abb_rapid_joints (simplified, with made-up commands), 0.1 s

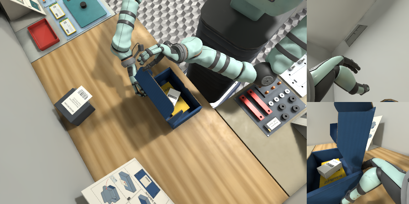R joints 46 40 -51 68 126 -50 2, 525 -103 55, -34 62 -71, 88 48 0, 81, tips 13 -11 103, 18 88 105, 3 89 105. L joints 41 7 -46 93 -65 -56 105, 555 -60 326, 97 -19 -11, -11 2 -99, 44, tips 13 -11 104, 17 -68 105, 4 -67 105. Torso joints 311. Base. Camera 730 185 841, -20 -26 -95, -69 72 -5
T_ROB_R: MoveAbsJ [45.9,39.9,-51.4,68.2,125.7,-49.9,1.7], v10, fine, tool0;
T_ROB_R: g_MoveTo 80.6;
T_ROB_R: Set_thumb [12.6,-10.8,103.1];
T_ROB_R: Set_index [17.7,87.5,104.8];
T_ROB_R: Set_middle [3.1,89.5,105.3];
T_ROB_L: MoveAbsJ [40.7,7.0,-46.2,93.5,-65.4,-56.0,105.4], v10, fine, tool0;
T_ROB_L: g_MoveTo 44.1;
T_ROB_L: Set_thumb [12.6,-11.0,104.4];
T_ROB_L: Set_index [17.5,-68.0,105.5];
T_ROB_L: Set_middle [3.7,-67.4,105.2];
Set_torso [310.8];
Set_base [0.0,0.0,0.0];

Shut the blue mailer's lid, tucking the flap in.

T_ROB_R: MoveAbsJ [45.3,40.4,-51.8,69.8,124.7,-48.5,2.6], v80, fine, tool0;
T_ROB_R: Set_thumb [12.8,-10.6,103.3];
T_ROB_R: Set_index [17.8,88.2,104.7];
T_ROB_R: Set_middle [3.2,88.9,105.3];
T_ROB_L: MoveAbsJ [40.1,7.3,-47.4,91.5,-70.4,-56.8,111.5], v80, fine, tool0;
T_ROB_L: g_MoveTo 44.0;
T_ROB_L: Set_thumb [12.8,-10.9,104.5];
T_ROB_L: Set_index [17.5,-67.9,104.7];
Set_base [0.0,0.1,0.0];
